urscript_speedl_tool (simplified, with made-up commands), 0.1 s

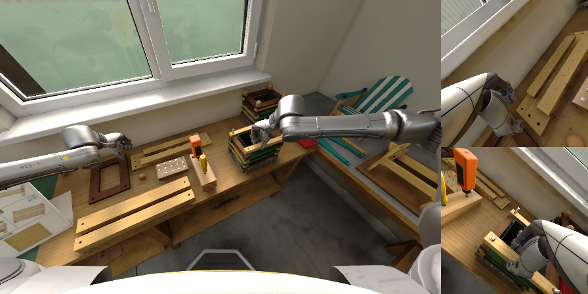R 178 498 451, 9 98 -16, -50 19 85, 19, tips 16 33 134, 24 69 135, 7 68 135, -11 66 131. L -459 558 453, 1 100 -1, 4 -1 -100, 44, tips 14 -21 134, 25 -80 135, 6 -81 136, -11 -82 131. Base. Head 0 49. Camera 670, 0 75 66, 100 0 0

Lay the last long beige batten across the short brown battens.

right: speedl(in_tool([-0.006, 0.002, 0.013, 0.00, 0.00, 0.00]), a=5)
right: rq_move(240)
right: set_thumb([0.000, -0.079, 0.020])
right: set_index([-0.009, 0.043, 0.012])
right: set_middle([-0.009, 0.023, 0.011])
right: set_ring([-0.011, 0.012, 0.000])
left: speedl(in_tool([0.005, -0.002, -0.002, 0.00, 0.00, 0.00]), a=5)
left: rq_move(148)
left: set_thumb([0.000, 0.000, 0.000])
left: set_index([0.000, 0.000, 0.000])
left: set_middle([0.000, 0.000, 0.000])
left: set_ring([0.000, 0.000, 0.000])
set_base([0.000, 0.000, 0.00])
set_head([0.00, 0.00])
